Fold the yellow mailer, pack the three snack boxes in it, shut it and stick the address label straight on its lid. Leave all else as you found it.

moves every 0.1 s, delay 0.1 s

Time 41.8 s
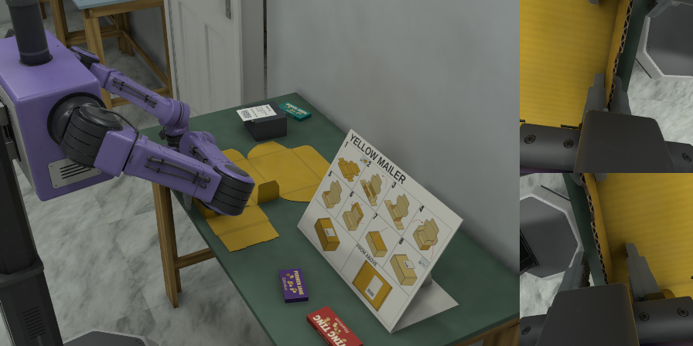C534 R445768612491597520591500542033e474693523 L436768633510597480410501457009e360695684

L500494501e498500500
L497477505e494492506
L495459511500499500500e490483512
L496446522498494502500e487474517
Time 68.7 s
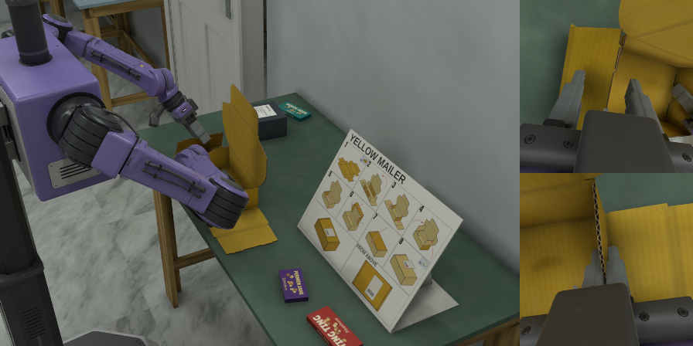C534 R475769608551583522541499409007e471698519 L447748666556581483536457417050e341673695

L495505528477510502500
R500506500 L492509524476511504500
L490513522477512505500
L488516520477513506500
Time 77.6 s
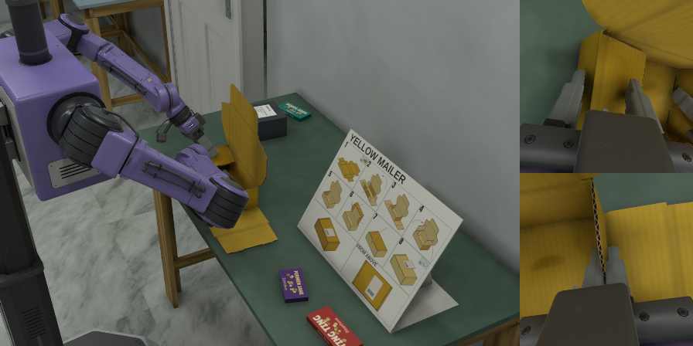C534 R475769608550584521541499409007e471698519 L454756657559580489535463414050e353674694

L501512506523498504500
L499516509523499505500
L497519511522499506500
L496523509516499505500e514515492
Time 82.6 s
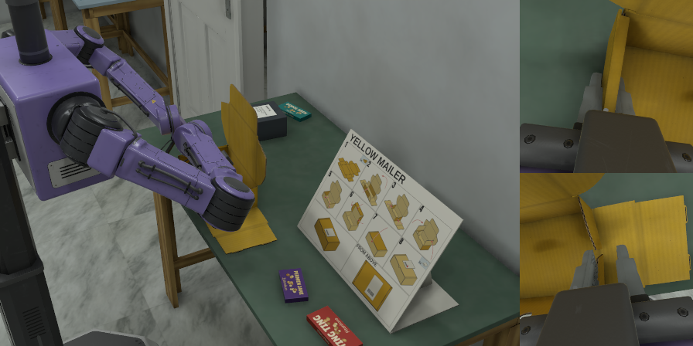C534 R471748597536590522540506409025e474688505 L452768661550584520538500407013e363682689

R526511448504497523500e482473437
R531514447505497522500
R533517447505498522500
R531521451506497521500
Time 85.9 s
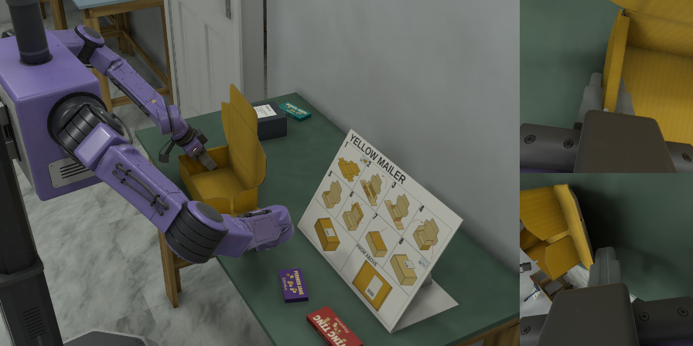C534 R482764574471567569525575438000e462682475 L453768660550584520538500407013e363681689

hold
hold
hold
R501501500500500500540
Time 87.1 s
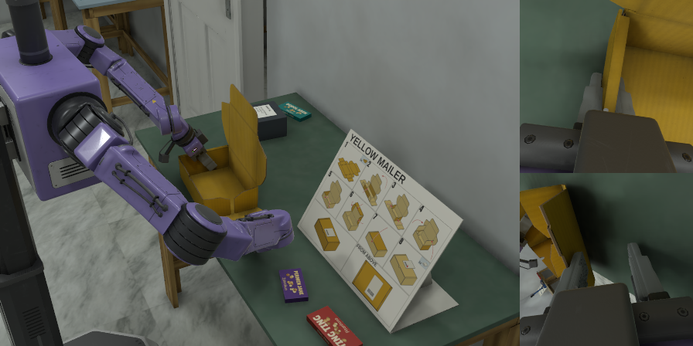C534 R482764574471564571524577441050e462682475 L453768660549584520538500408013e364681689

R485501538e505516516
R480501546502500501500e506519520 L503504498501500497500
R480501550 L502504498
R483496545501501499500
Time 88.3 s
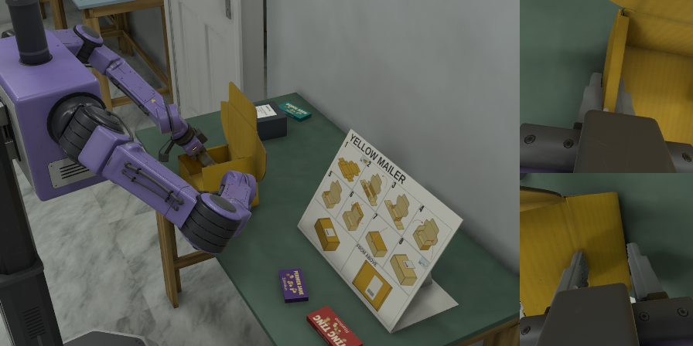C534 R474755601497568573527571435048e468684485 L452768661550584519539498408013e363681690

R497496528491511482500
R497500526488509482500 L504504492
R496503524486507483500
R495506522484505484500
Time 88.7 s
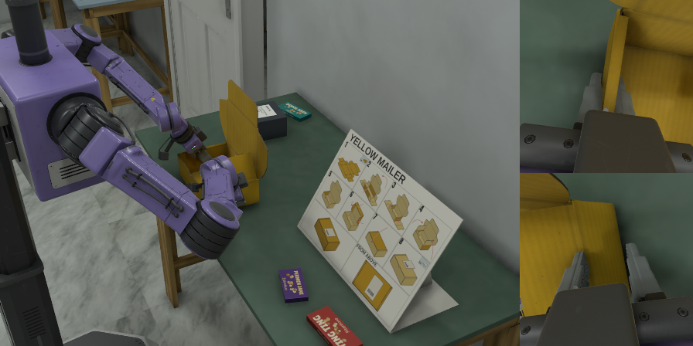C534 R475754605519574564531558424046e467690488 L452768664549585521541499409013e361681690

R500501501502499502500 L501501500499501500500
hold
hold
R500500500505498505497
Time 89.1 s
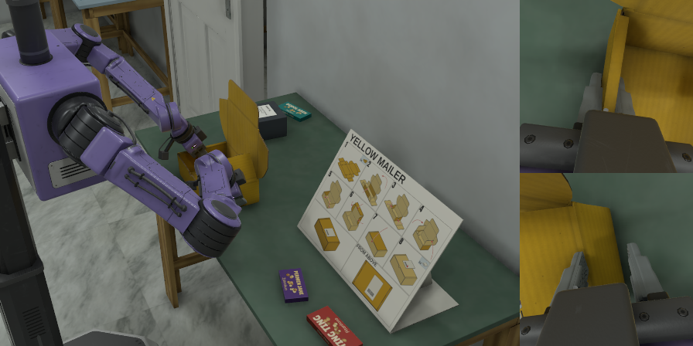C534 R475754605522576562532554422049e468692491 L451768665549585521541499409013e361681690

hold
R501501500500500501500
L502501497
hold
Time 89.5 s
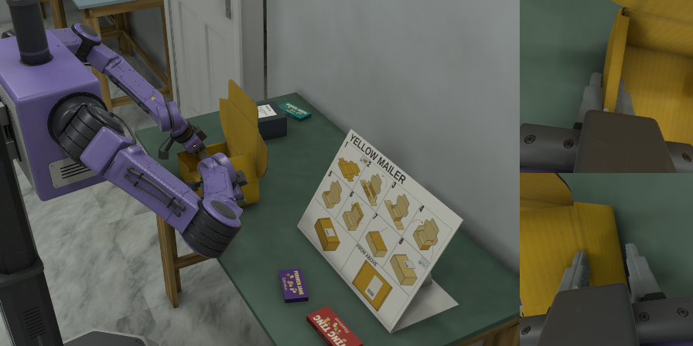C534 R475754605519574564531557424045e468691489 L451768665549585521541499409013e361680691

hold
hold
L501501498
hold
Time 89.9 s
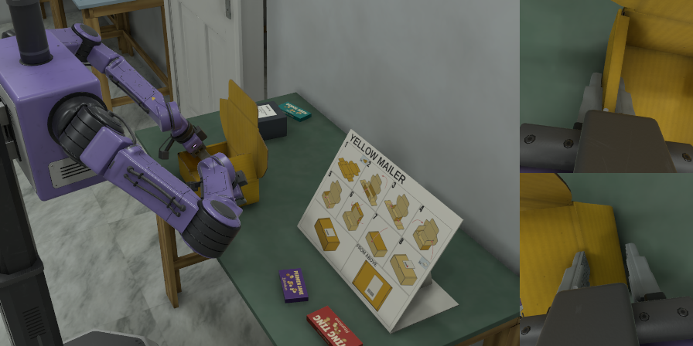C534 R475754605519574564531557424045e467690489 L451768665549585521541499409013e361680690

hold
R505502496500498502500 L501502498
R511502488502496505500 L501504497
R516501483505493508500 L501505497
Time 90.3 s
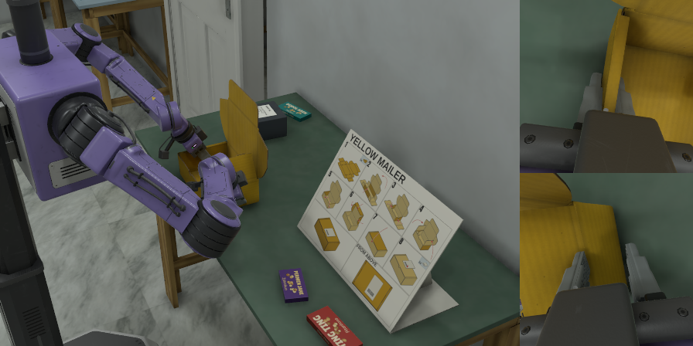C534 R475754605518574564531558425046e467690489 L452768665549585520541498409013e361680691

R516498481509492512500
R511493487512492513500
R506489495514493514500
R500489507513496512500
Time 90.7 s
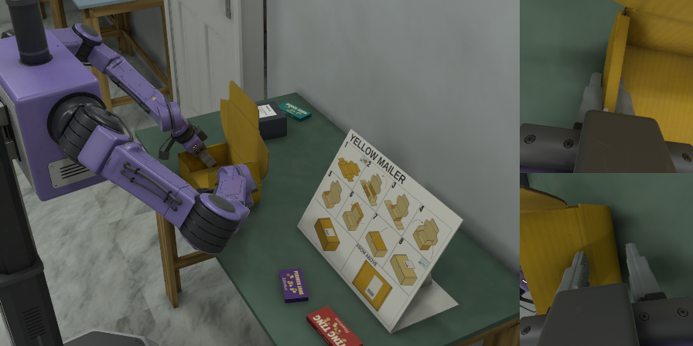C534 R478753600504570572530567433046e468683484 L452768664548585521541499409013e362680690

R494493520510498508500 L500505500
R490498529507500504500
R486502534503502500500
R487504533500504496500
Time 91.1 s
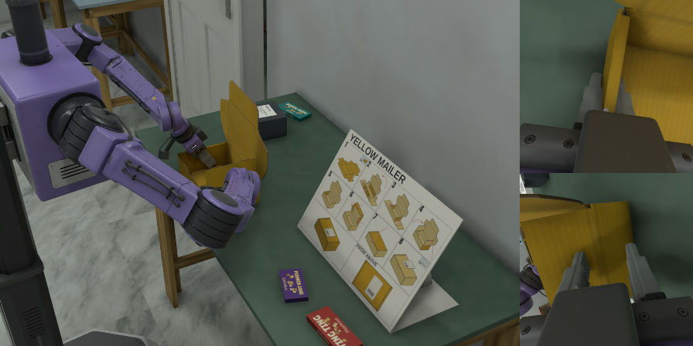C534 R477751605496562579526577441046e469682485 L451768664548585520540499409013e362680690

R490506528496506493500
R494504521495506492500
R497503514
hold
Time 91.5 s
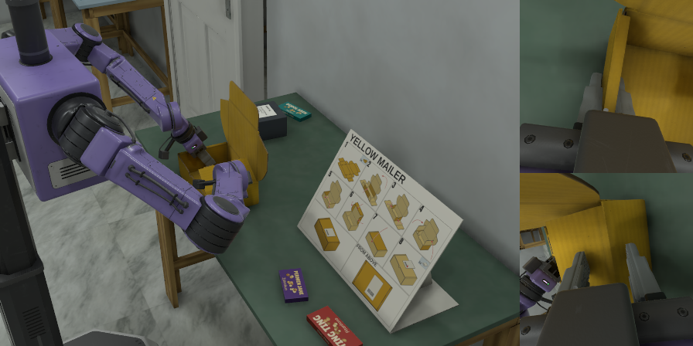C534 R473752612504564577527573438046e469689491 L451768664548585521540499409013e362680690

hold
hold
hold
R500502502499500499504
R500504503495501496500
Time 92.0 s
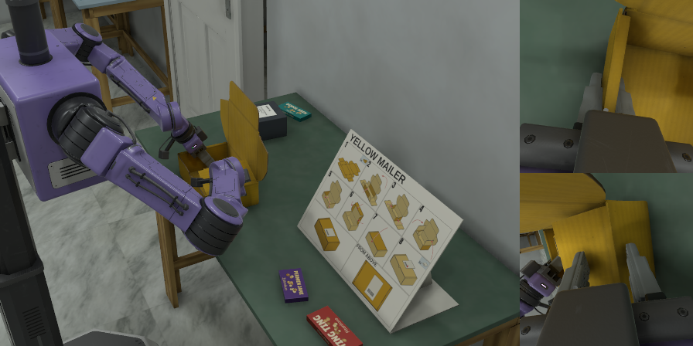C534 R473752614506565576528572436046e469691492 L451768665547586521541500409013e362680690

R501506503490502492500
R501507504486504488500e498514516
R502507504484505486500e499516520
R502507504483505485500e499516523
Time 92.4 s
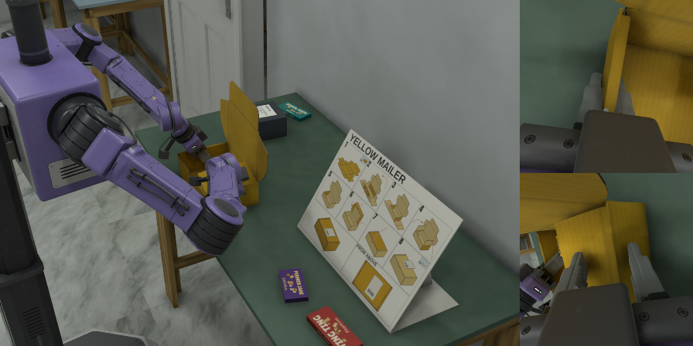C534 R473753614511569571531566431050e469693494 L451768665547586521541499409013e362680690

R503507503483505485500
R503508503483504485500
R503508502482504485500
R503509502482503485500
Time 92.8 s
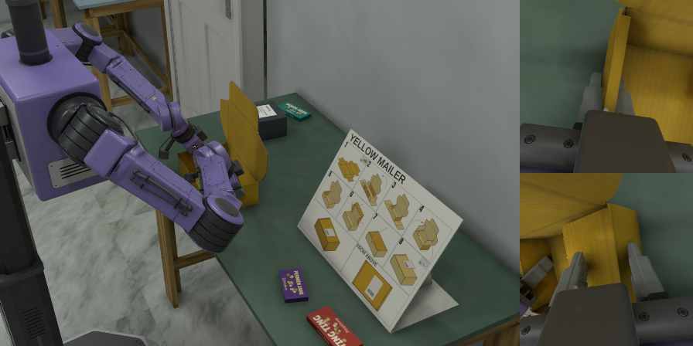C534 R473755615525577558536548420050e468698501 L451768665547586521541499409013e362680690

R503509501482503485500
R504509500482502486500
R504511497481501487500
R505514494480501488500e495511527
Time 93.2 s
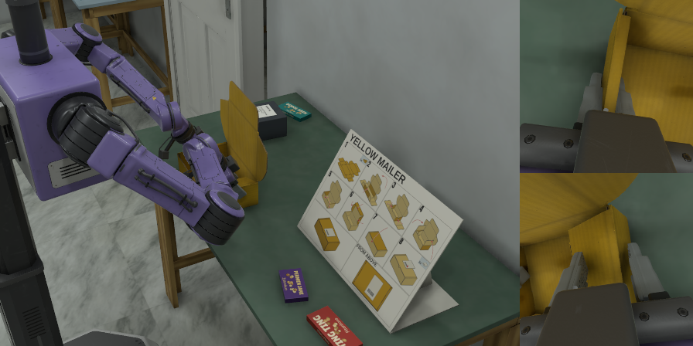C534 R474757616539582542539527412050e469701511 L451768665547586520540499409013e362680690

R505517492481500489500
R503521492485500491500
R501523493490500494500
R500519495
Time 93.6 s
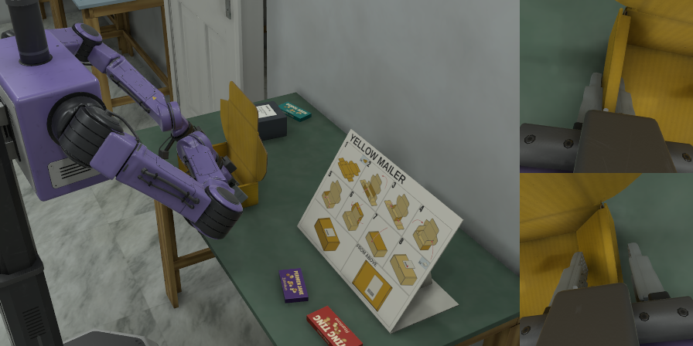C534 R475761614549583527541505409050e467703518 L451768664547586520540499408013e362680690

R499513497
hold
R500503500
hold
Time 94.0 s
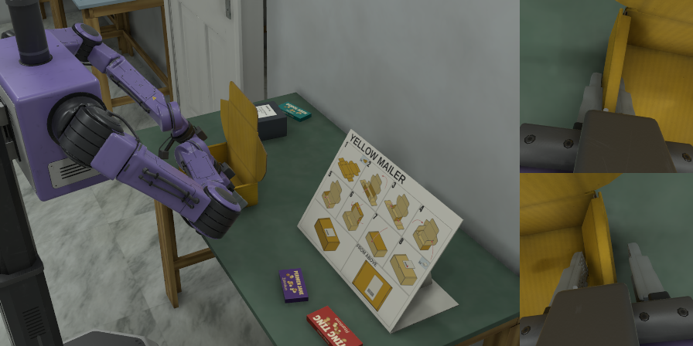C534 R475766613552583523541500409050e466705520 L451768664547586520540499408013e362680690

hold
R501501500499500500460
R501501500499500500460
R502501499499500500464
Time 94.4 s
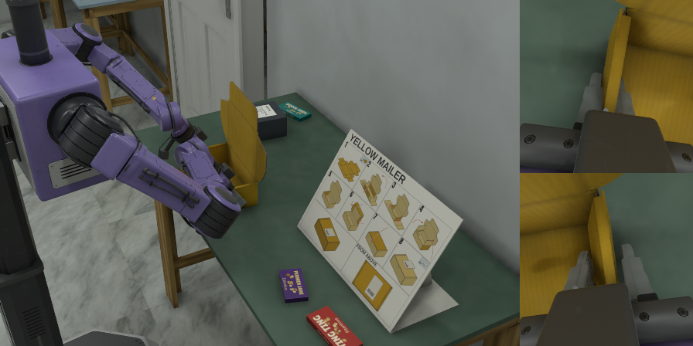C534 R474766613551583523541501409027e466705520 L451768664548586520540499408013e362680690

hold
hold
hold
R499502502501500501500
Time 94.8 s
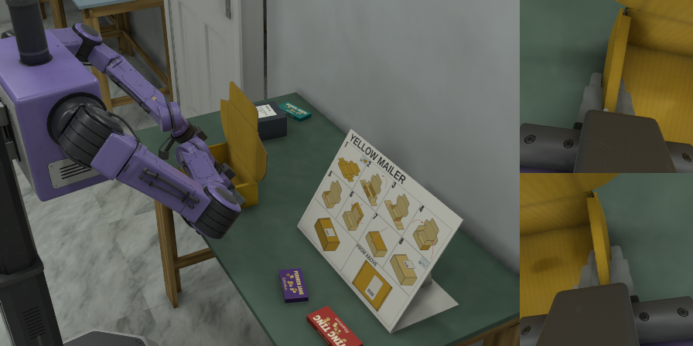C534 R475766612552583522540500408013e466705520 L451768664548586520540499408013e362680690

R500502501503500502500
hold
hold
hold
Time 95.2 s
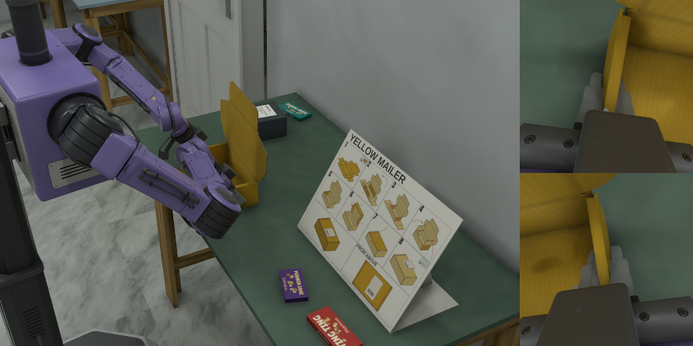C534 R475766612551583523540501408013e466705520 L451768664548586520540499408013e362680690

hold
R500502500502499502509
R500505500
R500507500
R500510500501500501509
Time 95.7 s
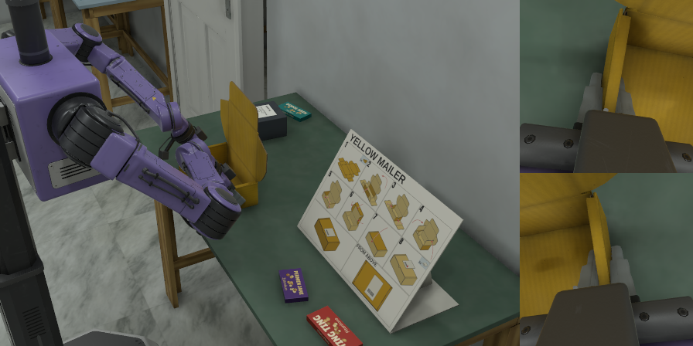C534 R475766612551583524540502408014e467704519 L451768664548586520540499408013e362680690

R500512500
R501513500501500500509
R501513500
R501512500
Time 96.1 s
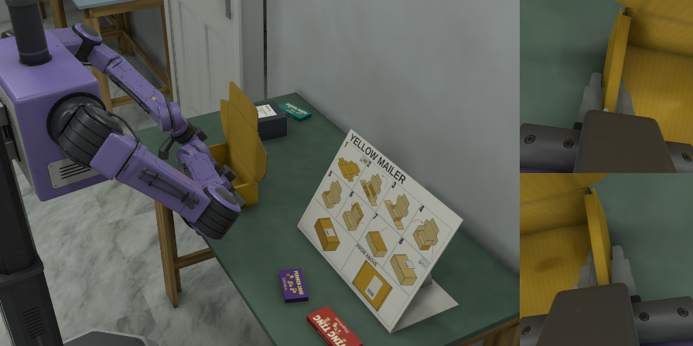C534 R475767612550583524540503408015e466704519 L451768664548586520540499408013e362680690

R501513500
R501513500
R502514499
hold
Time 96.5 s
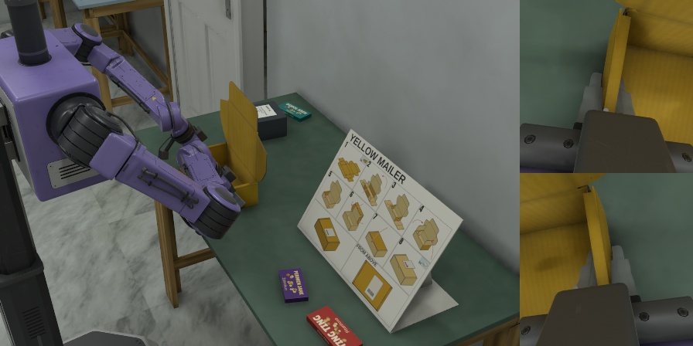C534 R475768612549584524540503408015e467704519 L451768664548586520540499408013e362680690

hold
hold
hold
R502506501499500497540 L502501499501500496540
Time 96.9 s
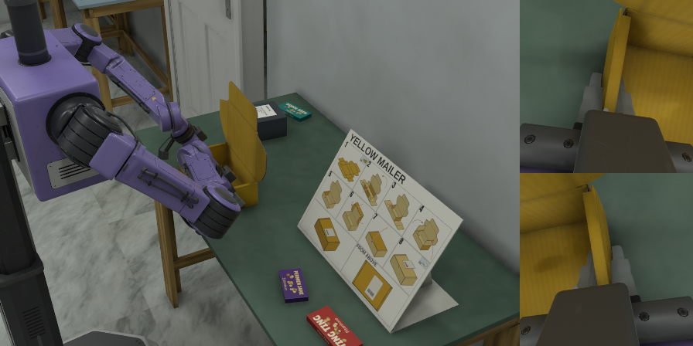C534 R475768612548584524540503408015e467704519 L451768664548586520540499408013e362680690

R501501501498500496540 L503499499502501495540
R501499502498500496540 L503498498502501495540
R502497502499500496523 L502496499502501496531
R501485502 L501481499
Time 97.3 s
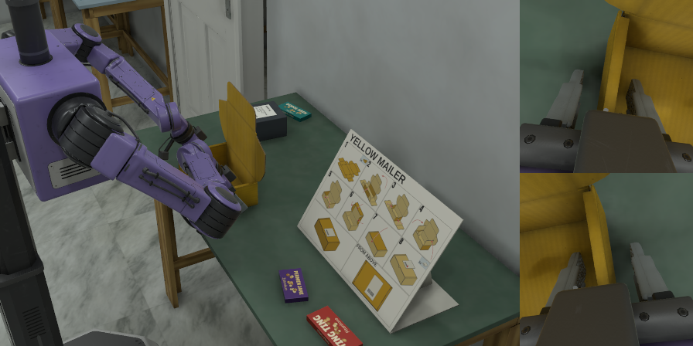C534 R475768612549584522540501408057e467704520 L452768664550584521540499408053e361681690

R501470502 L500463499
R501450501e507490497 L501443501
R500437500e509487497 L497435504
R500430499e509486498 L488443517
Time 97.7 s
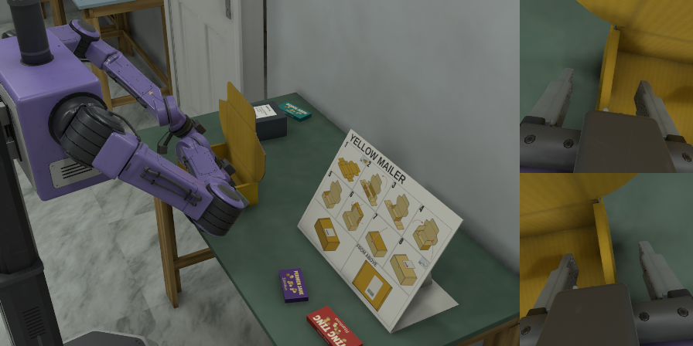C534 R475761613551583522540500408074e468703520 L452760664551583522539499408074e359677692

R501427500e510484502 L477457534e456476511
R501426500e511483506 L468471549e444480507
R500425501e512481509 L463478557e438483504
R500425500e513479512 L461481559e438485499
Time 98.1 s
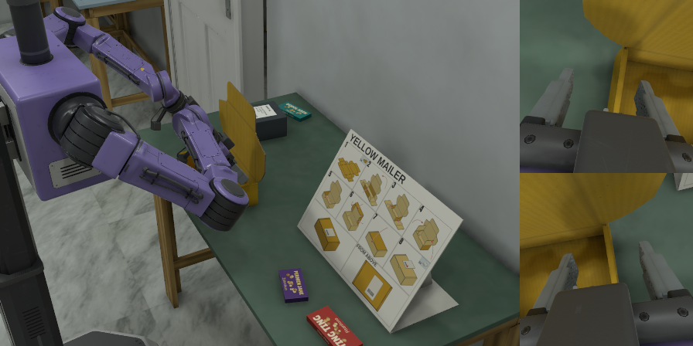C534 R475740612551583522540500408074e471698520 L447744672552583522539500408074e348669695

R500425500e513475515 L461482558
R500425500e514471517 L465484554
R500425500 L470486547
R500425501e520447515 L479490533
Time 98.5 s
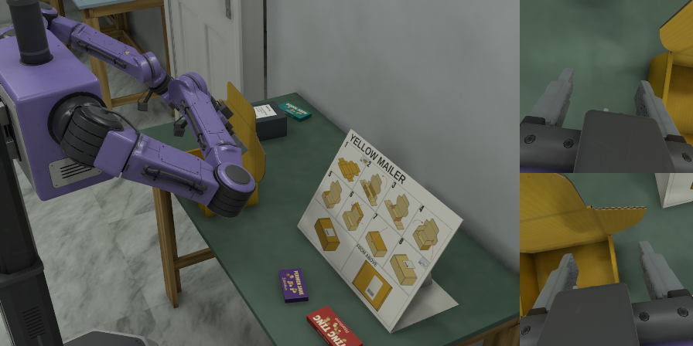C534 R475717612551583522540500408074e475692523 L435738689552583522539500408074e330664695

R500425500e521432511
R500426500e518423508
R500427499e513421503
R500434499500500500500e506430501
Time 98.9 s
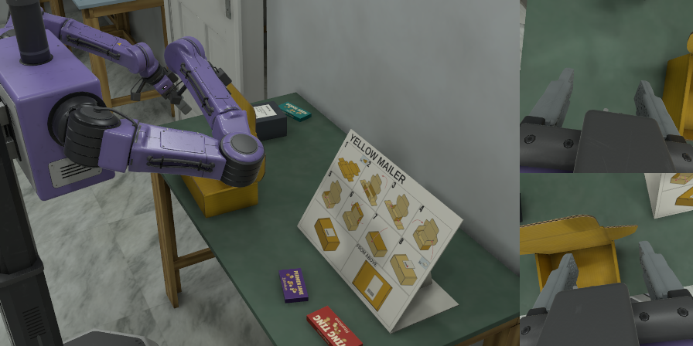C534 R475695613551583522540500409074e481674528 L430736697552583521539499408074e323663693

R500442499e502445500
R499461500
R500478500
R500491500
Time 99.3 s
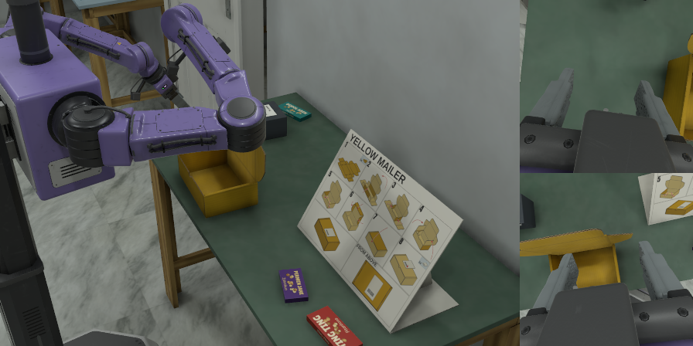C534 R475676613551583522540500408074e482655528 L430736698552583522539500408074e323662693

hold
hold
hold
hold
hold
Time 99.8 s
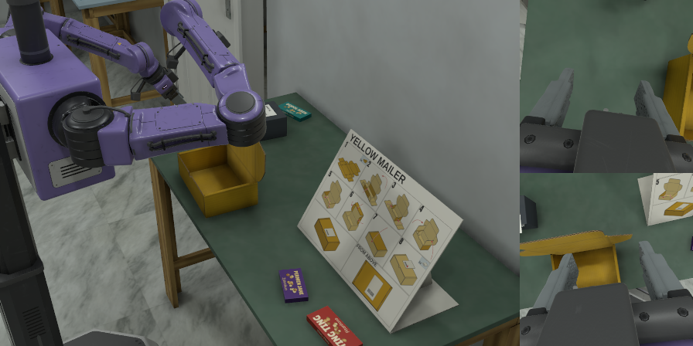C534 R475674613551583522540500409074e482653528 L430736698552583522539500408074e323662693

hold
R500500499 L499500499
hold
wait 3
B501500500
